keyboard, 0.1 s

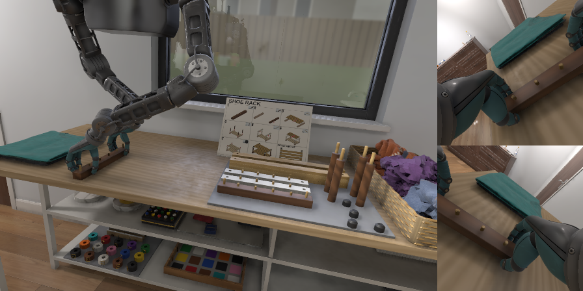R -411 406 1066, 0 100 0, -98 -1 21, 43, tips 15 17 124, 21 75 125, 5 75 125, -13 76 122. L -455 406 861, 0 100 1, 97 0 -23, 44, tips 15 -18 124, 21 -76 125, 4 -76 125, -13 -76 121. Base. Camera 426, 2 31 95, 100 -8 0

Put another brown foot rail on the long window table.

R> z3 L> z3 thumb 0 -1 0
